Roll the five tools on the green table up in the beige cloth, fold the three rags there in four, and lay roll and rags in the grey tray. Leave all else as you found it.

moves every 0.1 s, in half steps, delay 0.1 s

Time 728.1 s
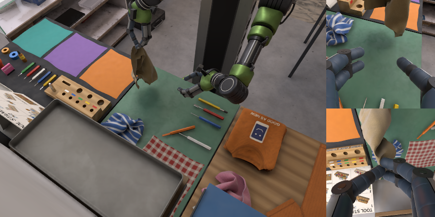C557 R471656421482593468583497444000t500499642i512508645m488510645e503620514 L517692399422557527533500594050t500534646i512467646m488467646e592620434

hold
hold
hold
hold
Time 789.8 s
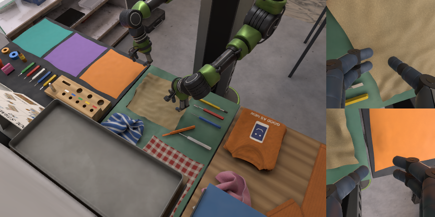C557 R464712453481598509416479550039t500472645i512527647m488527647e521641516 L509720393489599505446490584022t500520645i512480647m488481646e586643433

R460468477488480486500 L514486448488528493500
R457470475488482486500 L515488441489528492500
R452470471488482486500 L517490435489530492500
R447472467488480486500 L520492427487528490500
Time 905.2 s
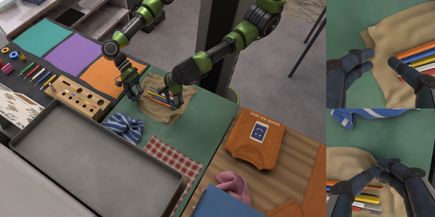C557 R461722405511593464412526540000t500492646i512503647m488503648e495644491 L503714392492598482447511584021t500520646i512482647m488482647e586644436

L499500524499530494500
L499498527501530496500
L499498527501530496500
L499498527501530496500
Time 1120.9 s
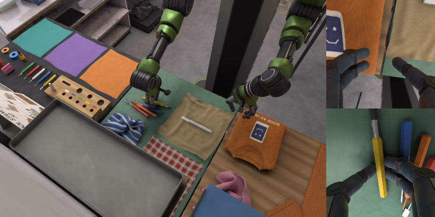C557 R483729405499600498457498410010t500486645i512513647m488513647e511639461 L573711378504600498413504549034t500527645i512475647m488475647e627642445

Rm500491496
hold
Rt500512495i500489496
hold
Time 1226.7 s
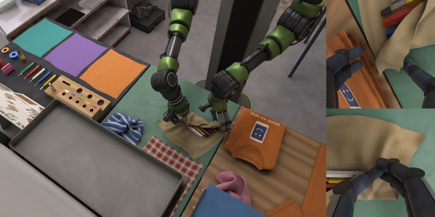C557 R508723375495600503419494558000t500497645i512501646m488503647e518640463 L554725369518587454469550581055t500537645i512464646m488465647e617643430

hold
L502498497
L505494496
L506490495
L506488495
L506486495t500499500
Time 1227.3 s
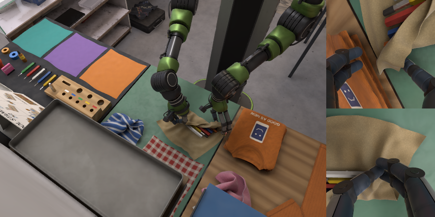C557 R508723374495600503419494558000t500497645i512501646m488503647e518640463 L555724368518587453470550581056t500538645i512464646m488465647e617643430

L505486496
L505486496
L505486496
L505486496
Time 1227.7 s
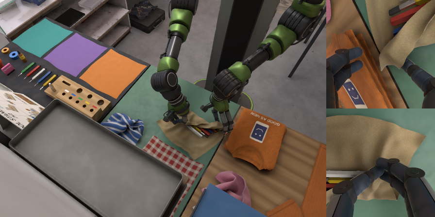C557 R508722374495600503419494558000t500497645i512501646m488503647e518640463 L556722367518587453470550581056t500537645i512464646m488465647e617643430

L504486498
L503490500
hold
hold
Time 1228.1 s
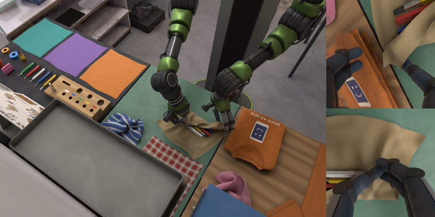C557 R508723374495600503419494558000t500497645i512501646m488503647e518640463 L556720367518587453470550581056t500537645i512464646m488465647e618643431

hold
L500498503t500495500i500505500m500505500
L499500504
L500500507t500495500i500505500m500505500
Lt500495500i500505500m500506500
L500500507t500495500i500505500m500506500
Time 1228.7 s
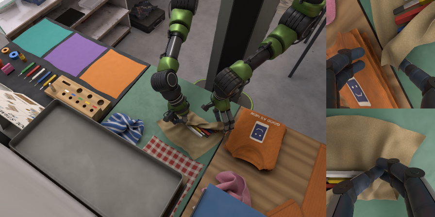C557 R508723374495600503419494558000t500497645i512501646m488503647e518640463 L556720367518587453470550581046t500532645i512469647m488469647e618643431

L498500506t500495500i500505500m500506500
L498500506t500495500i500505500m500506500
L498500506t500495500i500505500m500506500
L500500507t500495500i500505500m500506500
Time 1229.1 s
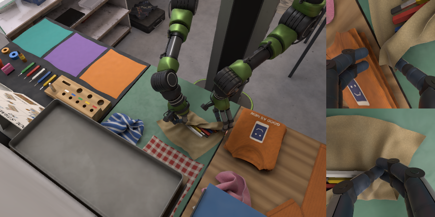C557 R508723374495600503419494558000t500497645i512501646m488503647e518640463 L556720368518587453470550581034t500527645i512474647m488476647e618643431

L500502507t500495500i500505500m500506500
Lt500495500i500505500m500506500
L499500504t500495500i500505500m500506499
L498500506t500495500i500505500m500506499
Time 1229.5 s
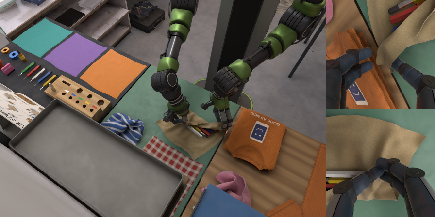C557 R508723374495600503419494558000t500497645i512501646m488503647e518640463 L556721369518587453470550581022t500521645i512480647m488483647e618643431

L500500507t500495500i500505500m500506500
L500502507t500495500i500505500
L500500507t500495500i500505500m500505500
L498500506t500495500i500505500m500506500
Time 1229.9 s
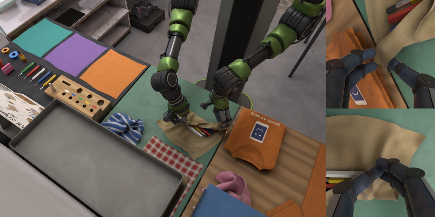C557 R508723374495600503419494558000t500497645i512501646m488503647e518640463 L555721370518587453470550581010t500515645i512486647m488489647e619643431

L500500507t500495500i500505500m500506500
Lt500495500i500505500m500505500
L500502507t500495500i500505500m500506500
Lt500495500i500505500m500506500
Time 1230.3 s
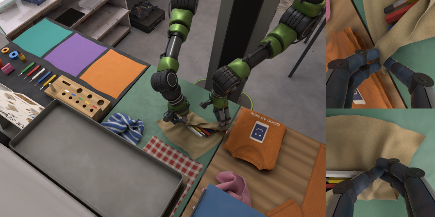C557 R508723374495600503419494558000t500497645i512501646m488503647e518640463 L555721371518587453470550581000t500509646i512491647m488495647e619643431

L498502506t500495500i500505500
L499500504t500494500i500505500m500504499
Lt500495499i500506500
Lt500492496i500506497m500508496
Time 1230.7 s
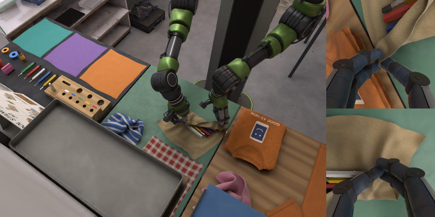C557 R508723374495600503419494558000t500497645i512501646m488503647e518640463 L555722371518587453470550581000t500507647i512494648m488496649e619643431

Lt500486493i500511495m500513494
Lt500481490i500514493m500516492
hold
hold
hold
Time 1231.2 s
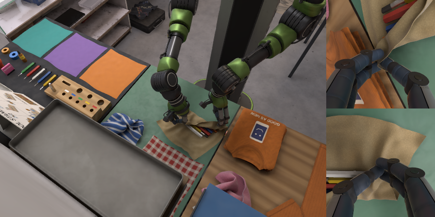C557 R508723374495600503419494558000t500497645i512501646m488503647e518640463 L555722371518587453470550581000t500506646i512497647m488496648e619643431

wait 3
L498494493506500502500
R500498503498502499500 L495488486512500504500
R500498503500504497500 L492484481517500508500
R499500504500504497500 L492486481518500506500
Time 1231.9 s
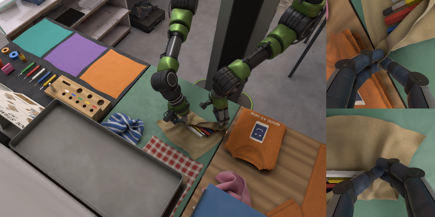C557 R508722375496600503419495558000t500497645i512501646m488503647e518640463 L554720370516589458469545584000t500506646i512497647m488496648e617643430

R499500504498504499500 L490490480518500506500
R499500504498504499500 L490492477518500506500
R501498506498504499500 L490496480518498506500
R499498504 L490496480517498508500
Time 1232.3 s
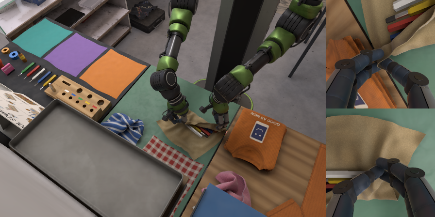C557 R508723375497600503420496560000t500497645i512501646m488503647e518640464 L552719366512594468467534588000t500506646i512496647m488496648e613642426

R501498506500504500500 L489498482515500506500
R498500506 L487498480515500506500
R500500507 L486500482516500505500
R500500507500502500500 L483500482516500505500
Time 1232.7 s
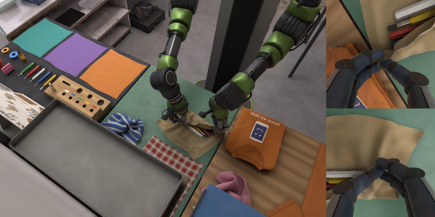C557 R508723376497600503422496562000t500497645i512501646m488503647e518640465 L550719363509597477465524591000t500506646i512496647m488496648e609641420

R500500507 L485500484516500505500
R500500507500504500500 L486500482515500506500
R500502507 L488502483515498506500
R500502507498504499500 L488502483515498506500
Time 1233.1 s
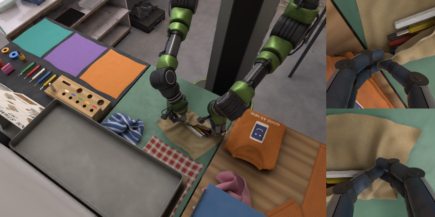C557 R508723377497600503422496563000t500497645i512501646m488503647e518641466 L547720360506599486465515592000t500506646i512496647m488496648e606640416

R500502507 L486504485515498506500
R500502507498504499500 L488506483515498506500
R500502507 L490510487515498506500
R500502507498504499500 L490512487515496506500
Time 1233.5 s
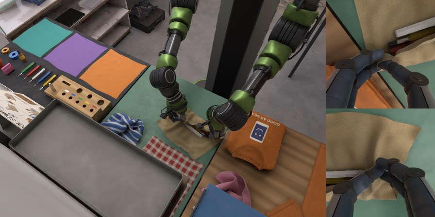C557 R507724378498600502424497565000t500497645i512501646m488503647e518641467 L544721357502600496463504593000t500505646i512496647m488496648e601637407

R500502507 L490514487515496506500
R500502507 L490512487514498505500
L493508492509498504500
hold
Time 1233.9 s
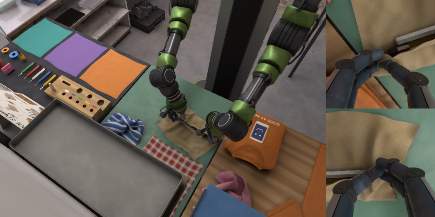C557 R507724379499600502425498566000t500497645i512501646m488503647e518641468 L543723355499600505462495592000t500505646i512496647m488496648e597634400

hold
hold
hold
hold
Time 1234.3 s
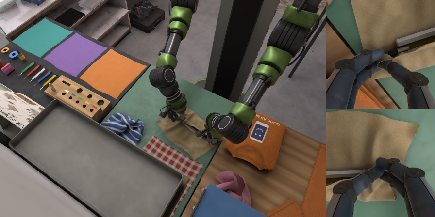C557 R507724379499600502425498566000t500497645i512501646m488503647e518641468 L542723355498600505461495592000t500505646i512496647m488496648e597634400

hold
L502498501
hold
hold
hold
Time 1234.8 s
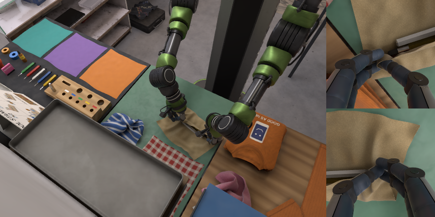C557 R507724379499600502425498566000t500497645i512501646m488503647e518641468 L543723355498600505461495592000t500505646i512496647m488496648e597634400

hold
hold
hold
hold
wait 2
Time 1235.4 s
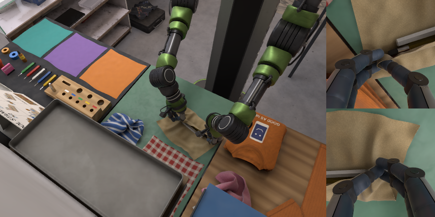C557 R507724379499600502425498566000t500497645i512501646m488503647e518641468 L543723355498600505461495592000t500505646i512496647m488496648e597634400

hold
hold
hold
hold
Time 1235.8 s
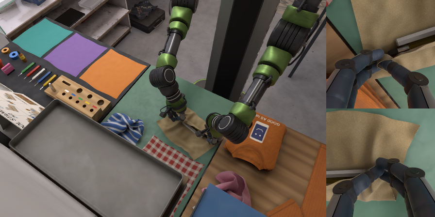C557 R507724379499600502425498566000t500497645i512501646m488503647e518641468 L543723355498600505461495592000t500505646i512496647m488496648e597634400

hold
hold
hold
hold
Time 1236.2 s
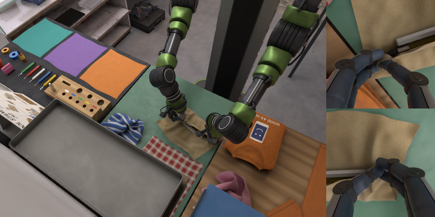C557 R507724379499600502425498566000t500497645i512501646m488503647e518641468 L543723355498600505461495592000t500505646i512496647m488496648e597634400

hold
hold
hold
hold
